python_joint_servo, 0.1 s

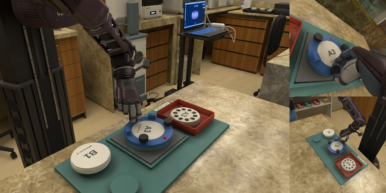R joints 91 26 -135 112 51 -81 154, 442 -152 63, -1 1 -100, 62 -79 -1, 16, tips 9 24 104, 21 52 105, 5 54 104, -9 36 47, -18 35 42. Torso joints 782. Base. Camera 699 -678 427, -34 82 -45, 92 39 0
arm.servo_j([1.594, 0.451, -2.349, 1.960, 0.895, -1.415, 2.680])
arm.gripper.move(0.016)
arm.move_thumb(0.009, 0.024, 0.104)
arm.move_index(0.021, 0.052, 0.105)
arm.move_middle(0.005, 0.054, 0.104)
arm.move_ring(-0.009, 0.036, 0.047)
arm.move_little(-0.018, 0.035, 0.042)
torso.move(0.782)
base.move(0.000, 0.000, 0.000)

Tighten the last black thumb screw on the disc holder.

arm.servo_j([1.590, 0.442, -2.343, 1.934, 0.924, -1.419, 2.693])
arm.gripper.move(0.001)
arm.move_thumb(0.025, 0.050, 0.093)
arm.move_index(0.018, 0.041, 0.101)
arm.move_middle(0.005, 0.044, 0.100)
arm.move_ring(-0.009, 0.036, 0.046)
torso.move(0.783)
